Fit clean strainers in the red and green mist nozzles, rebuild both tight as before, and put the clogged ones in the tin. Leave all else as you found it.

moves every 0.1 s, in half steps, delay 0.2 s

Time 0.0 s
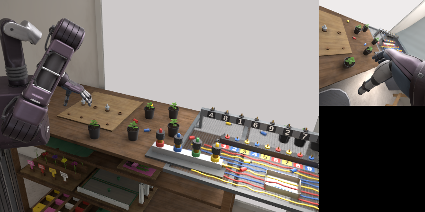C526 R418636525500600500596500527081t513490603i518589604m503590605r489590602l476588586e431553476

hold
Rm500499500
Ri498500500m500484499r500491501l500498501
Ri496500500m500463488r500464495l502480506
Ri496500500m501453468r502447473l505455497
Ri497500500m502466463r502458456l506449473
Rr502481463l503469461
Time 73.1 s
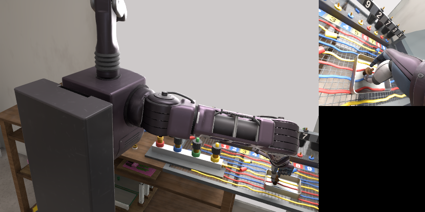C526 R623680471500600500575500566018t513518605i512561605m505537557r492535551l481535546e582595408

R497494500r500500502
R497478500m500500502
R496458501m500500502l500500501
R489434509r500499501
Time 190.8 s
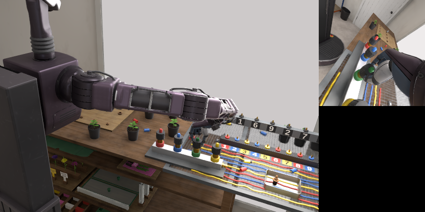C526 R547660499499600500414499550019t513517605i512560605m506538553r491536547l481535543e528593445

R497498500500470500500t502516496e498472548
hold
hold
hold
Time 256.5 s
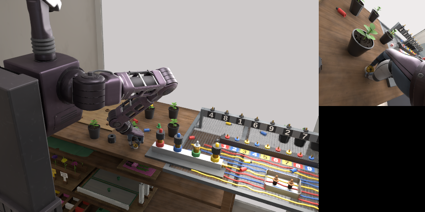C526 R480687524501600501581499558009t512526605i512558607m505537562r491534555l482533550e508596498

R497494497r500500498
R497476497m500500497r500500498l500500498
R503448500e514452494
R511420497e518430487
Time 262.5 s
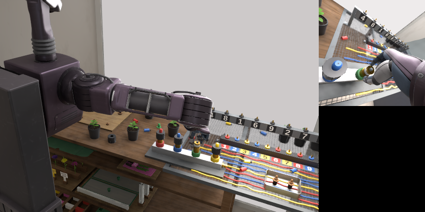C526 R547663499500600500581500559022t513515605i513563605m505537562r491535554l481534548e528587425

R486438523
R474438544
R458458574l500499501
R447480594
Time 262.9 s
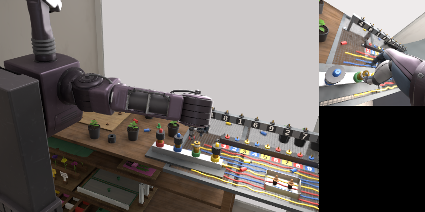C526 R544652503500600500581500558022t513515605i513563605m505537562r492534555l482534549e528585425

R444498599
R443506601
R441514600
R443518598e484504613
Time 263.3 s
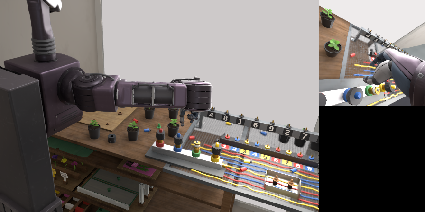C526 R534650523500600500581500558022t513515605i513563605m505537562r492534555l482533550e531583447

R444522597e476504611
R444526597e468514609
R444532594e458526602
R446536592e453530597
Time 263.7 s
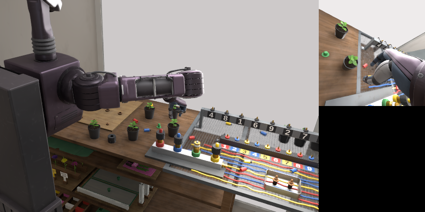C526 R523655543500600500581500558022t513515605i513563605m505537562r492534555l482533550e526585471

R448544590e446538592
R451552584e441550583
R454564575e437560573
R464568560
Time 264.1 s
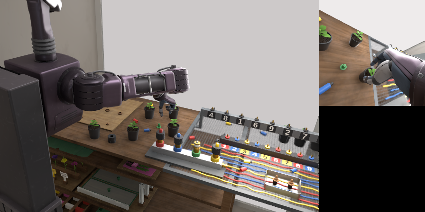C526 R513664562500600499581501558022t513515605i513563605m505537562r492534555l482533550e515593490

R478564537
R489552517
R496528504
R499508499
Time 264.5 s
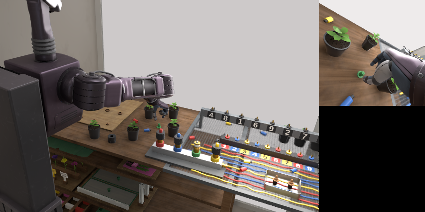C526 R507677572500600500581500558022t513515605i513563605m505537562r492534555l482533550e505603499

hold
hold
hold
hold
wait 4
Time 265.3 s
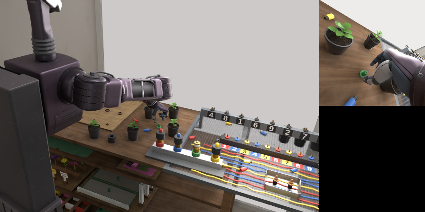C526 R508679572500600500581500559022t513515605i513563605m505537562r492534555l482533550e505604499

hold
R500516497t500502500
R500530494t500506499i500496500m500500499r500500499l501500499
R499536496t500504500m500500501r500500501l501500500
R497528497t500504499m500500499r501500500
R496518499t500499500i500500501m500500501r500500501
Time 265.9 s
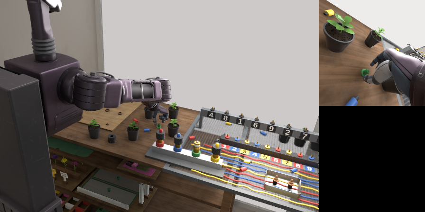C526 R508683571500600500581500559016t513519604i513560605m505536562r492534555l482533549e504607499

Rt500504499i500496499m500500499r500500499
Rt500499501i500499500m500500501r499500500
hold
Rt500498500
hold
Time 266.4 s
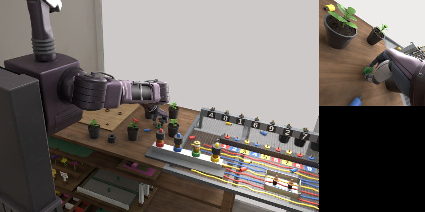C526 R508686571500600500581500559015t513520604i513559606m505536562r491534555l482533550e503609499

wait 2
Rt500504500i500494500
hold
Ri500494500
Rt500503501i501494500
Rt500503501i501494500
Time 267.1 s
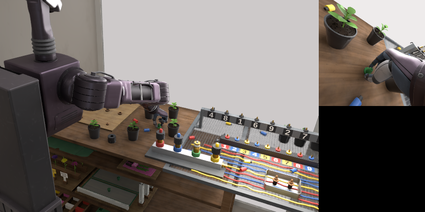C526 R508686571500600500581500559009t513523604i513554606m505536562r491534555l482533550e503609499

Rt500504500i501494500
Rt499506500i500494500
Rt500505498i500495498
Rt501509497i501491496m500500498r500500498l500500498
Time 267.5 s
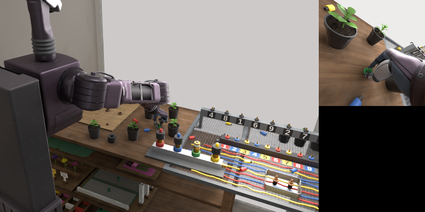C526 R508686571500600500581500559005t513525605i513549607m505536562r491534555l482533550e503609499

Rm500500497
R499494499t501511497i501490497r500500497
R500468497m500500497l501500498
R503438491t501510498r500500498e528454491
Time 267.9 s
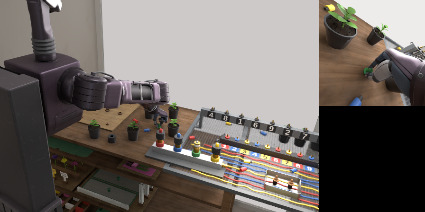C526 R508686571500600500581500559004t512526604i513548606m505537560r491534553l482533548e503609499

R510414479
R517402466i502490497m500500497r500500498l500500498
R526402450
R533412435e559436434
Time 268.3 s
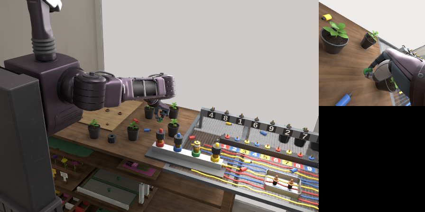C526 R511667566500600500581500559003t512526605i513548606m505537557r491533551l482533546e511598494

R539426423t502510497m500501498r500501498l500501499
R543438416
R550450409
R551460405
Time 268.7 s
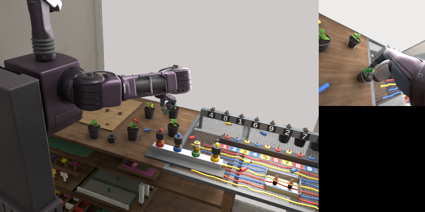C526 R518655552500600501581499559004t512526605i514548606m505538554r492534549l482534544e523587478

R551468402e533478395
R551476402e525482392
R553486401e517488388
R553494401e509502388
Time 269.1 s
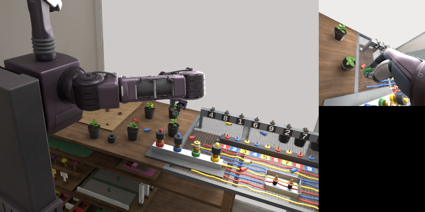C526 R529648532500600500581499559004t513527605i514548606m505538554r492534549l482534544e530582456

R553498401
R551508402
R549518408
R545528418
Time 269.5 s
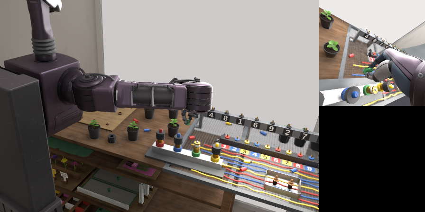C526 R540648512500600500581500559004t513527605i514548606m505538554r492534549l482534544e530584433

R528536446
R515538473
R504526493
hold
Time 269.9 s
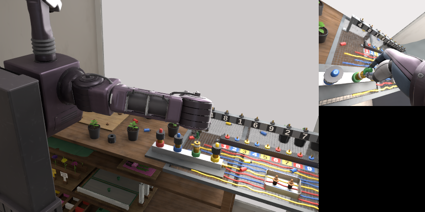C526 R547655499500600500581500559004t513527605i514548606m505538554r492534549l482534544e527587422

hold
R497498500
hold
R499500501
R500502503
R500504503t503509498i501490496r500501499
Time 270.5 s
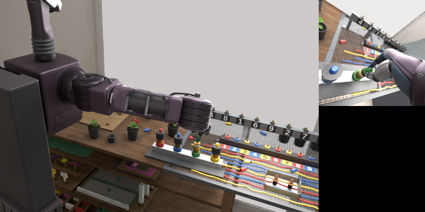C526 R547656499500600500581500559004t513527605i514548606m505538554r492534549l482534544e527587422

R500506503
R499506501
R497508500
R497508500
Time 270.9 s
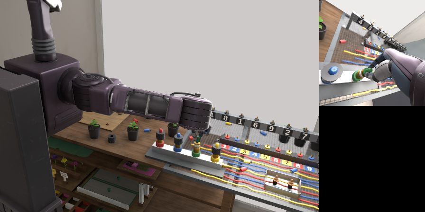C526 R548657499500600500581500559004t514526605i513547606m505538554r492535548l482534544e528587422

R499508501
Rt500510497
R497502500
R497500500
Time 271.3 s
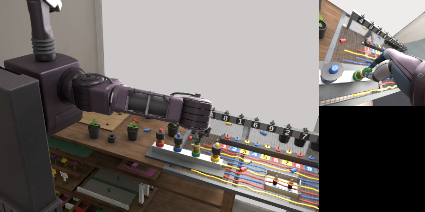C526 R548659499500600500581500559004t514526605i513547606m505538554r492535548l482534544e528588423

hold
hold
Rt500505499i501495499
Rt501500500i500499500
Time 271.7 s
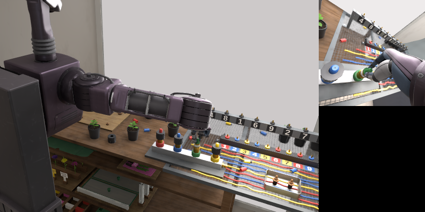C526 R547659499500600500581500559004t514526605i513548606m505538554r492535548l482534544e528588423

Rt500498500i500502500
Rt500496500i499504500
Rt499491499i499512499m500500502r500500501l500500501
Rt499481499i499522499m500499504r500500503l500499503
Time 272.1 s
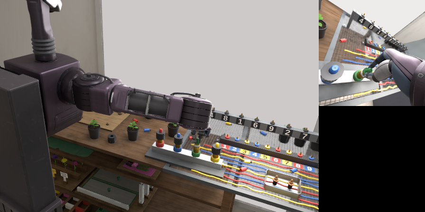C526 R547659499500600500581500559007t514524605i513549606m505538554r492535548l482534544e528588423

Rt499486499i500518499m500500504r500499503
Rm500500505r500497503l500500503
Rt500499500m500500504r500498503
Rm500499503
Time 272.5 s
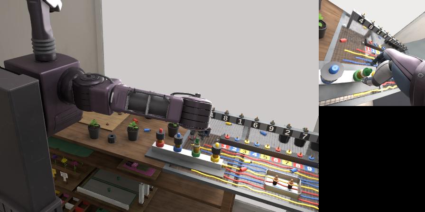C526 R547659499500600500581500559033t513508604i512569605m505537558r492534551l482533547e528588423

Rl501500501
Rm500500501r500500501
R497488500l500500501
R497470500r500501501
R487452504
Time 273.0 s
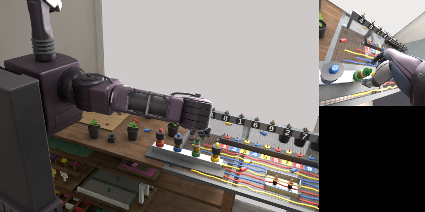C526 R547659499500600500581500559033t513508604i513571605m505537562r492533554l482533549e528588423

R466442512r500501501
R439448522500498500500
R417468530r500500501l501499501
R401484538
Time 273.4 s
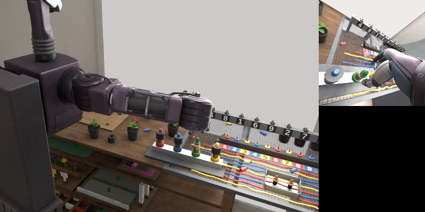C526 R543649501500600500581500559033t513508604i513571605m505537562r492534555l482534549e528586422

R394494539500498500500
R396500538
R396506538499498501500
R393508538499496501500
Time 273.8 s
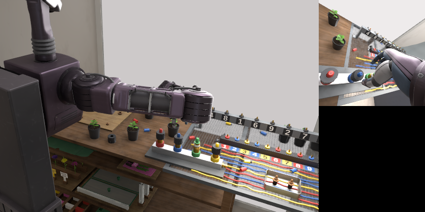C526 R521646509500600500580500560033t513508604i513571605m505537562r492534556l482533550e530586435

R393512538e484424644
R397512536e463408660
R398516535e441428660
R398520535500498500500e428456648
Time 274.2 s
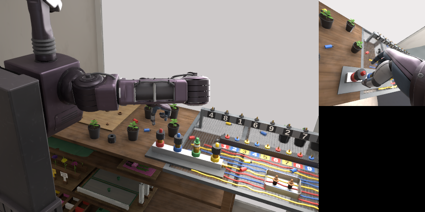C526 R502648516500600500579500561033t513508604i513571605m505537562r492534556l482533550e527575464

R398524535e415472638
R398526535e404488627
R398534535499498501500e399502611
R403540533e403520593
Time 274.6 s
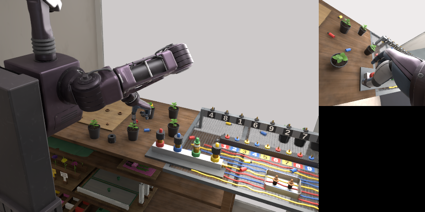C526 R482653524500600500579500562033t513508604i513571605m505537562r492534556l482533550e510568493

R404548532500496500500e403534581
R413556529e413546566
R425568525e421560552
R446570517501498501500
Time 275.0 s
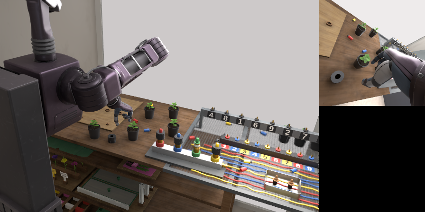C526 R462662531501600500578500563033t513508604i513571605m505537562r492534556l482533550e491574511

R469560509
R486540503
R494520500
hold
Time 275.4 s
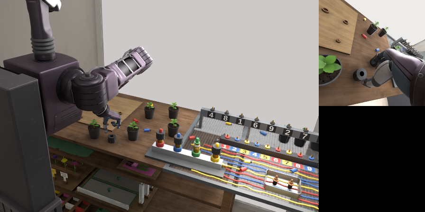C526 R453675534500600500577500564033t513508604i513571605m505537562r492534556l482533550e483586515

hold
hold
hold
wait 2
R499514499
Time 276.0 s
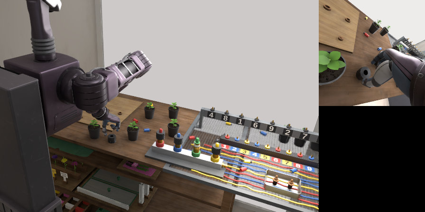C526 R452676534500600500577500564033t513508604i513571605m505537562r492534556l482533550e483587516

R499528499
R499532499
R499526499
R499516499
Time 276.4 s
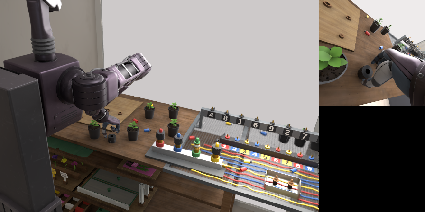C526 R452681534500600500577500564033t513508604i513571605m505537562r492534556l482533550e482591516

hold
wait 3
Rt500505500i500494500
hold
Rt500505500i500495500
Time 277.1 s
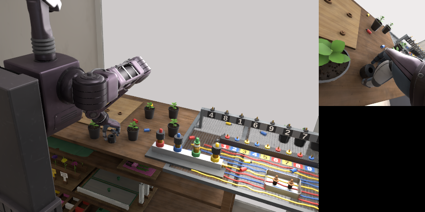C526 R452683534500600500577500564033t513508604i513571605m505537562r492534556l482533550e482592515

Rt500504500i500495500
Rt500504500i500495500
Rt500504500
Rt500501500i500499500
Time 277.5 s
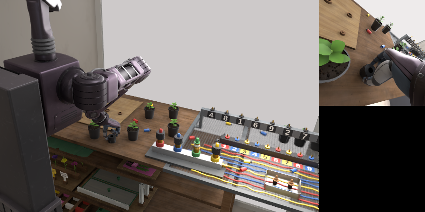C526 R452683534500600500577500564023t513514604i513563605m505537562r492534556l482533550e482592515

Rt500505499i500496499r500500499l500500499
Rt500510498i501490498m500500497r500500498l500500498
Rt501515497i502486497r500500497
R500484497499492499500l501500498e516490496
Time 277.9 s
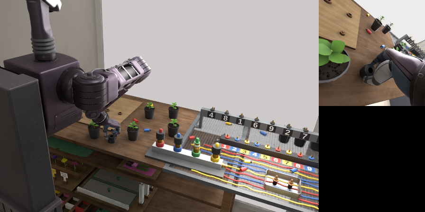C526 R452683534500600500577500564021t513516604i513562605m505537562r492533555l482533550e482592515

R506456497499480499500t501514497i501485497m500500497r500500498l501500498e534470488
R518432493500470500500r500500498e549444481
R531424488500464500500t501515497m500500497r500500498l500500498e566432467
R545426483500460500500i502486497m500500497r500500498l500500498e573424454
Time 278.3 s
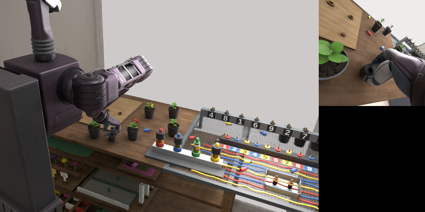C526 R453677534501600500571500571019t513517604i512560605m505537558r492533552l483533547e488587513

R555434478499460501500e587434434
R563440475499460501500m500500498r500500498l500500498e594440416
R568448474500460500500e597454399
R570454474500460500500e598470378
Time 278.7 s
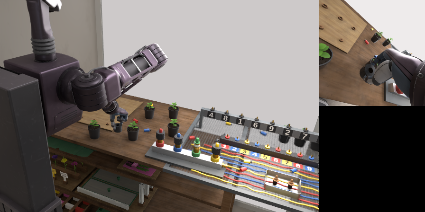C526 R463663530500600499549501587019t513517604i512560605m505537555r492533550l482533545e505573500

R573458471500460500500m500501498r500501499l500501499e598484355
R576462471500460500500e583496344
R578468470500460500500e562502342
R579472471500460500500e538498355
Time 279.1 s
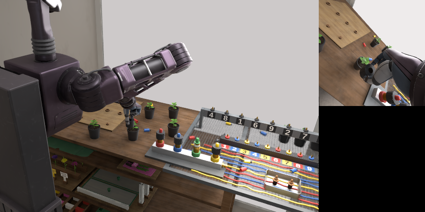C526 R478653524500600500522500598020t512517604i512560605m505538553r492534548l482533544e523569472

R579474471499460499500r499501499l500501499e520494374
R576478474499462499500e509496394
R569482475500464500500e503508411
R565484477500466500500e501516428
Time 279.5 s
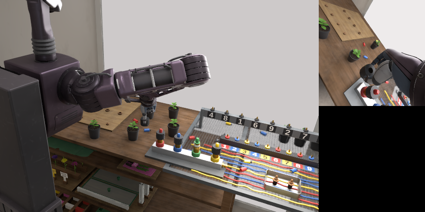C526 R495647518500600499494501600020t512517604i512560605m505538552r492535548l482534543e529568445

R565486477499468499500r500501500e501524434
R568488477499466499500e500538446
R570490474500464500500e500550452
R576490471500460500500e500550463
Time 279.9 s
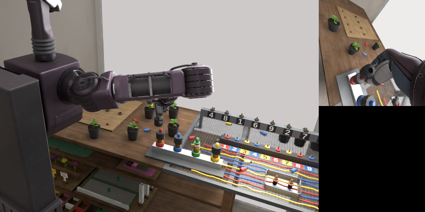C526 R510644513500600499471501596020t512517604i512560605m505538552r491535547l482535543e529573431

R580492470500458500500e501542482
R580494470500458500500e501520501
R580500472500460500500
R580502472501458499500
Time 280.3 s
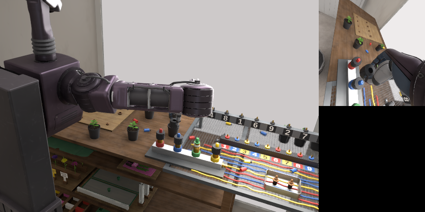C526 R526643507499600499446500584020t512517604i512560605m505538552r491536547l482535543e529581427

R575516472501460499500
R566532475500460497500
R547544484499470499500
R520546494
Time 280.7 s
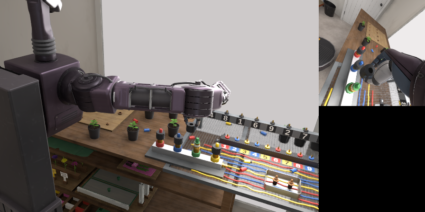C526 R543645501499600500425499566020t512517604i512560605m505538552r491536547l482535543e530583435

R501534499499496499500
R496516499
R497502500
hold
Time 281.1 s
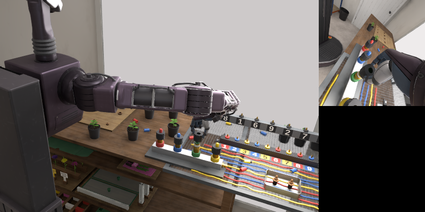C526 R547653499499600499418500558020t512517604i512560605m505538552r491536547l482535543e531586439

hold
hold
R497500500
R496504499
R496506499
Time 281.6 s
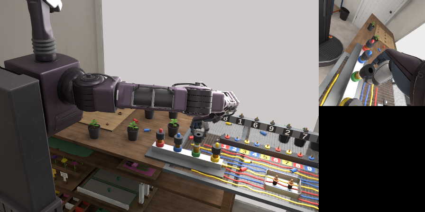C526 R547653499500600499418500558020t512517604i512560605m505538552r491536547l482535543e531586439

R497508500
R497510500
R497510500
R497508500
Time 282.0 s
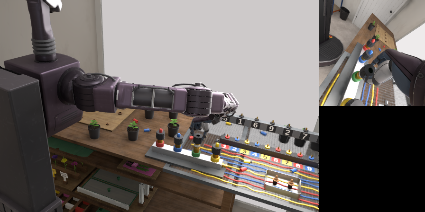C526 R547655499500600499418500558020t512517604i512560605m505538552r491536547l482535543e531587440

R497508500
R497510500
R497510500
R497508500
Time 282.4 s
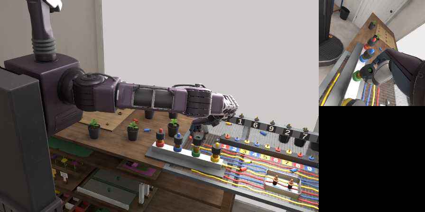C526 R547657499500600499418500558020t512517604i512560605m505538552r491536547l482535543e531588440

R497508500
R497510500
R497508500
R497504500501500499500
